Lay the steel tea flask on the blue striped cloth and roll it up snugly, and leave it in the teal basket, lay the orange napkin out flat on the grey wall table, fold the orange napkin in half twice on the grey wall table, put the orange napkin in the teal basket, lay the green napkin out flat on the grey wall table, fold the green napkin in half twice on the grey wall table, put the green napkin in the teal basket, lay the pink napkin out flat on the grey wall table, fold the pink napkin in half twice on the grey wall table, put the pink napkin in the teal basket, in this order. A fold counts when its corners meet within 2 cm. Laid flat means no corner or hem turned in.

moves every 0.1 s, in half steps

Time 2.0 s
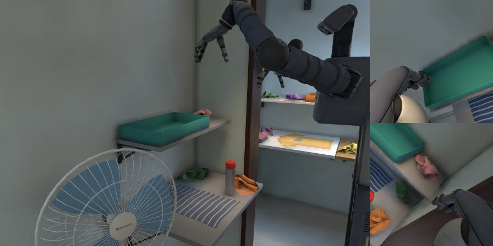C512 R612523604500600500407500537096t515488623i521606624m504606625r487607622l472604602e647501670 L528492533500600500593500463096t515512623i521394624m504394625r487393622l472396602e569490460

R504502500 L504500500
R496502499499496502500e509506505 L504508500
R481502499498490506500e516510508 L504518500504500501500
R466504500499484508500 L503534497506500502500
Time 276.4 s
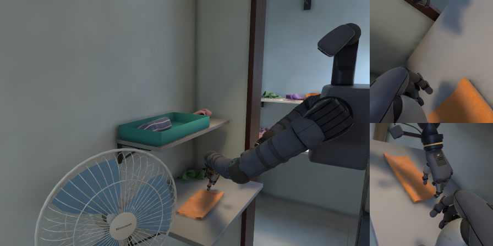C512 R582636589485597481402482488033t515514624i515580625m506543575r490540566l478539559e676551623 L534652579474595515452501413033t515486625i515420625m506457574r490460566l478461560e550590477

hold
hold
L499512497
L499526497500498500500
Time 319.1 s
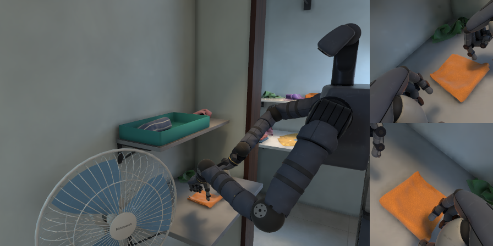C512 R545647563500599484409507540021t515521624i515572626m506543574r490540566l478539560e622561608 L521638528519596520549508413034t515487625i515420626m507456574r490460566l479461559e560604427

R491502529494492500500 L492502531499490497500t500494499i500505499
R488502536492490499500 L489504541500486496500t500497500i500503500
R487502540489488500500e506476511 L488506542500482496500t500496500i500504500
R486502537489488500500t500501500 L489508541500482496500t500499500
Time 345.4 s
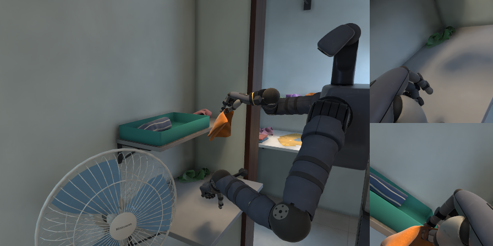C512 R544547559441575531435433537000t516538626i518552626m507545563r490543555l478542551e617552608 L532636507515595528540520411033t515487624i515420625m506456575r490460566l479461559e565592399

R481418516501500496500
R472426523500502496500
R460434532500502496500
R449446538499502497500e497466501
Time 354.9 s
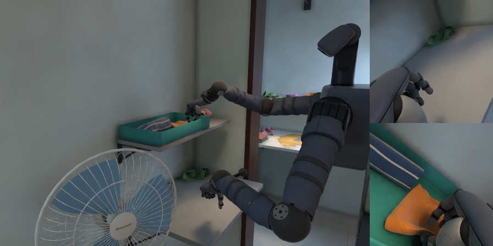C512 R508566583483598511418480553007t515531624i515563625m507544574r490540566l479539559e605551598 L532636507515595528540520411033t515487624i515420625m506456575r490460566l479461559e565592399

R497486503499500497500t500488500i500512500e496484499
R499480502496500494500t500496500i500503500e493476497
R500478500496500494500t500490500i499509500
R500478500496500494500t500491500i499509500
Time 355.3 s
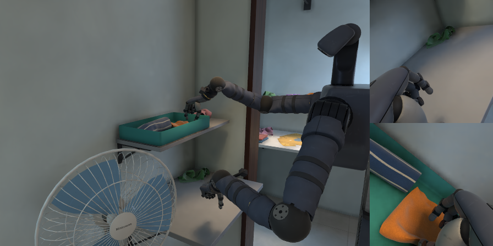C512 R508563583487599509417484554021t515522624i515572625m507544574r490540566l479539560e604547597 L533636507515595528540520411033t515487624i515420625m506456575r490460566l479461559e565592399

R504466500496504494500i500508500
R506456500498508495500
R508452501499510497500
R508454501499510497500
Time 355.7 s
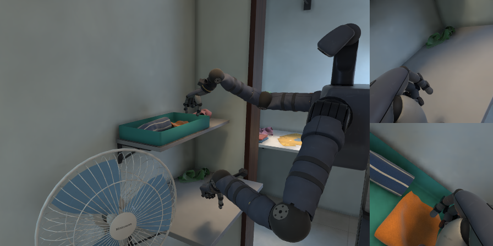C512 R509554583490599507420488558033t515514624i515580625m507544574r490540566l479539560e602542595 L532636507515595528540520411033t515487624i515420625m506456575r490460566l479461559e565592399

R508454501497508497500
R508454501497508497500
R507452503499510497500
R507456503499508497500
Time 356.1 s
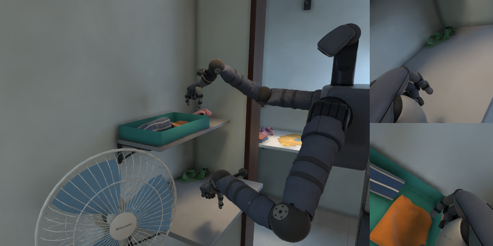C512 R511543584493600506424491564033t515514624i515580625m507544574r490540566l479539560e600535592 L532636507515595528540520411033t515487624i515420625m506456575r490460566l479461559e565592399

R504472500
R503490499500502500500
hold
R499502502
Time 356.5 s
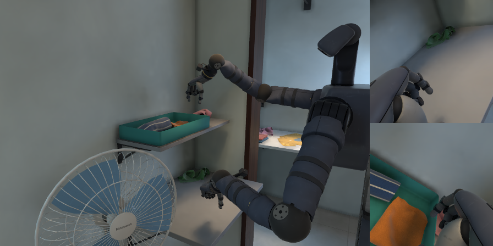C512 R511540584494600506425492565033t515514624i515580625m507544574r490540566l479539560e599532591 L532636507515595528540520411033t515487624i515420625m506456575r490460566l479461559e565592399

Rt500502500i500499500
R497508501t500507500i500495500m500500499r500500499l500501499
R495518502498498499500t500504500i500497500m499500500r499500500l500501500
R492528505499496497500t500501500i500499500
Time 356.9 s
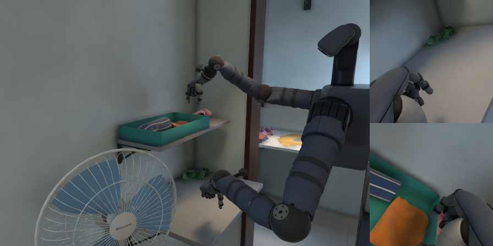C512 R511542584494600505424492565027t515519624i515576625m506544574r490540566l478539559e599533592 L532636507515595528540520411033t515487624i515420625m506456575r490460566l479461559e565592399

R488536508499496497500t500504500i500495500m500500499r500500499l501500500
R488540508497496497500t500502500i500497500m500500501r501500500l501499500
R489540506497496497500t500508500i500492500m500500501e503514503
R490540505498496499500t500504500i500496500m500500501
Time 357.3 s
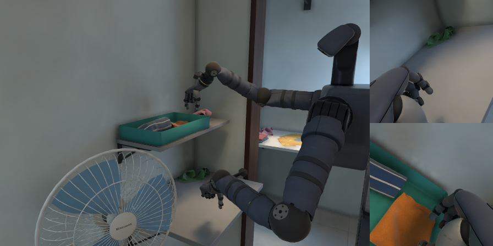C512 R508550585496600503422495563022t515522624i515573625m506543574r491540566l479539559e599537592 L532636507515595528540520411033t515487624i515420625m506456575r490460566l479461559e565592399

R492540503498496499500t500504500i500495500
R495542502497496497500t500503500i500495500r499500500
R494540504497498497500t500504500
R495540502497498497500t500504500i500495500
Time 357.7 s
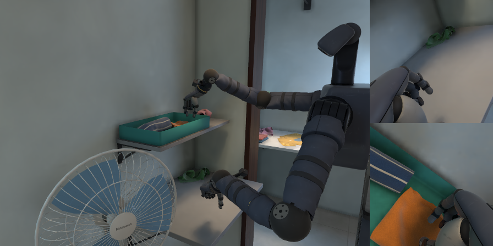C512 R507560586498600501421498561014t515527624i515567625m506543574r490540566l479539559e599542592 L532636507515595528540520411033t515487624i515420625m506456575r490460566l479461559e565591399

R495538502t500504500i500495500
R496532500499498497500t500504500i500495500
R497524501t500504500i500496500
Rt500500499i500499500
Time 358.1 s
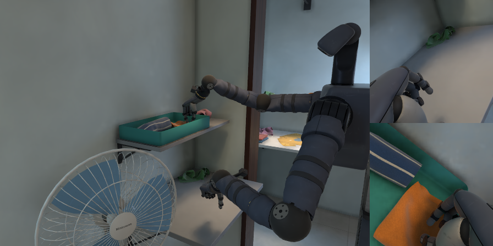C512 R506567586500600500420500560006t515532624i516561626m506544574r490540566l479539559e599545591 L532636507515595528540520411033t515487624i515420625m506456575r490460566l479461559e565591399

R502502501t501504499i501494499m500500499r500500499
Rt500502500i500499500m500500499r501500500
Rt500502500i500497499
R500500500t500506499i501494498m500500498r500501498l500501498
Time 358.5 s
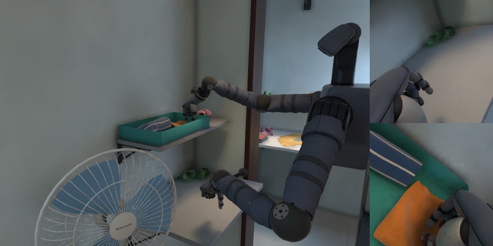C512 R506567587500600500420500560002t515534624i516558625m506544574r491540566l479539559e599545592 L532636507515595528540520411033t515487624i515420625m506456575r490460566l479461559e565591399

R500504500t500500501i500502500m500500501r499500500l500501500
R500506500l500500501
R500508500
R500508500t500499500
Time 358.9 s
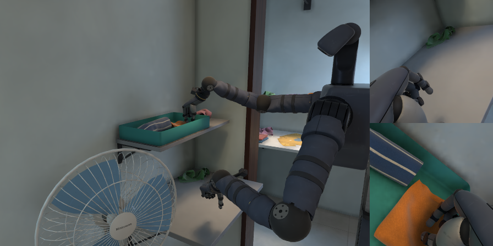C512 R506568586500600500420500560002t515534625i516559625m506544574r490540566l479539560e600546592 L532636507515595528540520411033t515487624i515420625m506456575r490460566l479461559e565591399

R500508500
R500506500
R500506500
R502508501
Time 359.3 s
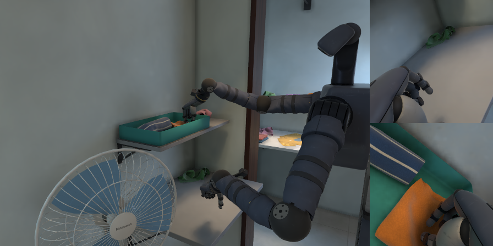C512 R506570586500600500420500560003t515534624i516559625m506544575r490540566l479539560e600547592 L532636507515595528540520411033t515487624i515420625m506456575r490460566l479461559e565591399

R502508501
R500508500
R500508500
R500508500
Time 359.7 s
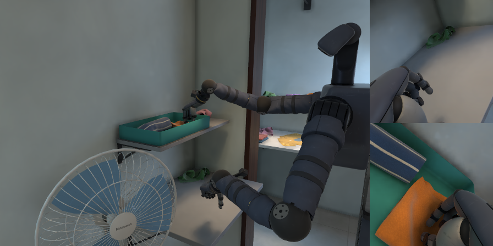C512 R506571586500600500420500560003t515534624i516559625m506544575r490540566l479539560e600548592 L532636507515595528540520411033t515487624i515420625m506456575r490460566l479461559e565591399

R500512500
R499500502
R499500502
hold
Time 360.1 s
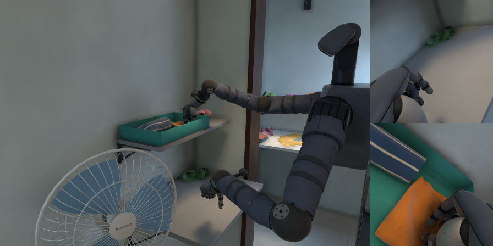C512 R506571587500600500420500560003t515534624i516560625m506544575r490540566l479539560e600548592 L532636507515595528540520411033t515487624i515420625m506456575r490460566l479461559e565591399

hold
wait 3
R500502500
R500504500
R500506500
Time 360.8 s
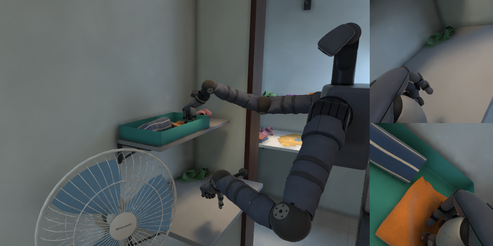C512 R506571586500600500420500560002t515534624i516560625m506544575r490540566l479539560e600548592 L533636507515595528540520411033t515487624i515420625m506456575r490460566l479461559e565591399

hold
R500506500
R503506499500498500500t500499500
R506508496499496502500
R509508493501496503500i499500501
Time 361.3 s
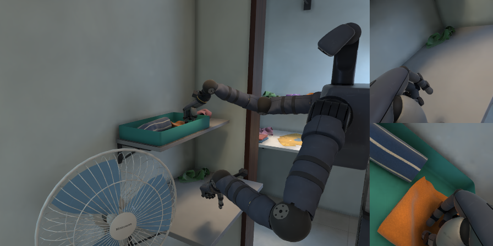C512 R506571586499600500419499558000t515537623i516560625m506544575r490540566l479539560e601549593 L532636507515595528540520411033t515487624i515420625m506456575r490460566l479461559e565591399

R512506492501494503500t500499500i500499500
R513508490501494503500t501503499i501494498m500500498r500501498l500500499
R511508489501494503500t500505499i501492497m500500497r500500497l501500497
R509506488503492503500i501494498m500500497
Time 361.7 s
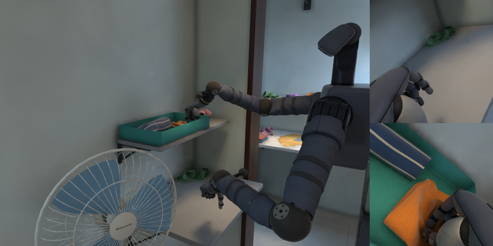C512 R509572584496600502416496555000t515541622i516557624m506544572r490540564l479539558e603551595 L533636507515595528540520411033t515487624i515420625m506456575r490460566l479461559e565591399

R507506488t501502500i501495499m500500497r500500497l501500497
R503506486500494500500i501496499m500500497r500500497
R499506485t501499501i501496499m500500497l500500498
R497506486501496498500t501498501i500498500m500500497r500501498l500501498
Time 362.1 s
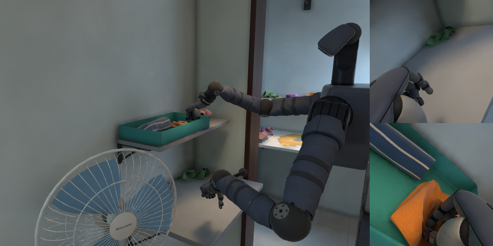C512 R509572581495600502415495552000t514541622i516557625m506544569r490540561l479539555e604552596 L533636507515595528540520411033t515487624i515420625m506456575r490460566l479461559e565591399

R495506485501496498500t501497501i500499500
R493506484r500501500l500501500
R493506484t501497501m500500501r500500501l500500501
R492506486500498500500m500500503r500500502l500500502
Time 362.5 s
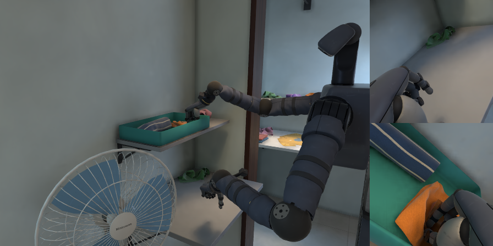C512 R508572579496600503414495550000t514540623i516557625m506544568r490541561l478540555e603552594 L533636507515595528540520411033t515487624i515420625m506456575r490460566l479461559e565591399

R491506486i499500500r500500502l501499502
R491506486t502497501i500501500m500500503r500500502l501500502
R491506486r500500502
R490506487l500500502
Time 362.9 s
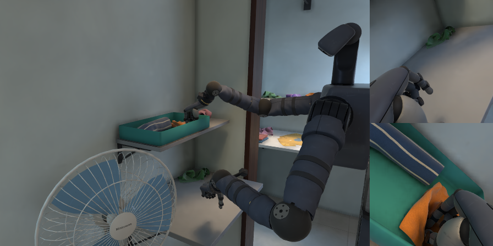C512 R507572576496600503413495550000t513540623i516558625m506544571r490541563l479540557e601551592 L533636507515595528540520411033t515487624i515420625m506456575r490460566l479461559e565591399

R491506490m500500501r500500501
R493506491t502497501r500500501
hold
Rm500500501
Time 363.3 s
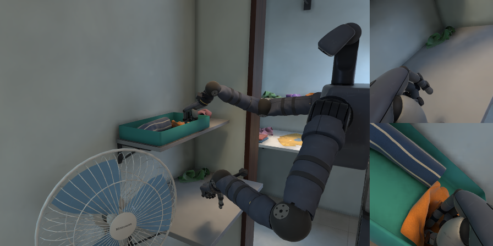C512 R506571575496600503413495550000t512539623i516558625m506544573r490541564l479539558e600551591 L533636507515595528540520411033t515487624i515420625m506456575r490460566l479461559e565591399

hold
hold
hold
hold
Rr500500501
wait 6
R500508500
R502508505
R505506508498502499500
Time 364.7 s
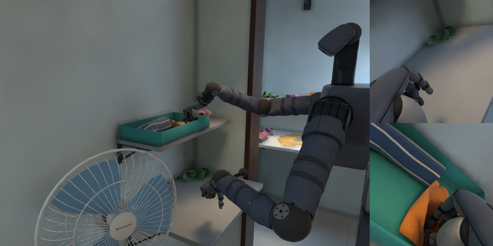C512 R506571576495600503413495550000t514539623i516558625m506544573r490541565l479539558e600551592 L533636507515595528540520411033t515487624i515420625m506456575r490460566l479461559e565591399

R506506511
R506508513
R507508516
R508508518500502500500
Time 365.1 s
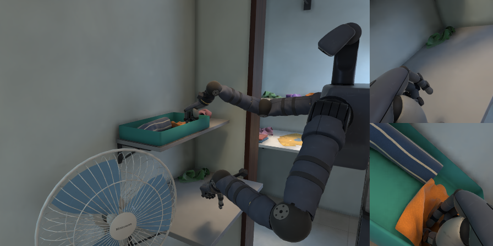C512 R507572578495600502414495550000t517540623i516558625m506544573r490541565l479539558e601552593 L533636507515595528540520411033t515487624i515420625m506456575r490460566l479461559e565591399

R506508517
R504508517500502500500
R504508519501504498500
R503508520
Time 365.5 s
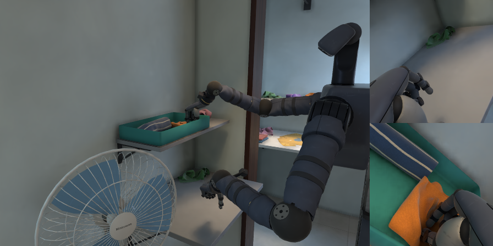C512 R508572580496600502415495552000t518539623i516558625m506544573r490541565l479539558e603552594 L533636507515595528540520411033t515487624i515420625m506456575r490460566l479461559e565591399

R501508520502504501500
R499508519502504501500
R497508518501504498500
R495508518501506498500
